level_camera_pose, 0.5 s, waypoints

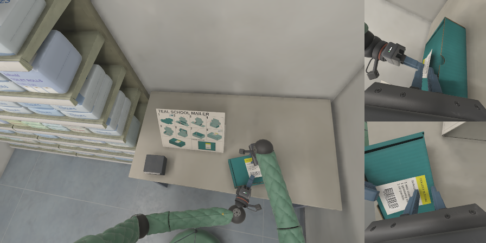R 161 1234 316, -15 99 3, -15 -5 99, 30. L 146 1229 206, 49 15 86, 3 98 -19, 13. Base. Camera 1325, -17 89 42, 98 19 0
R540808329485599503485495599030 L537807302549515586503598481013 B500500500

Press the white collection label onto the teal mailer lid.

R540809329485599504485494599030 L529803289
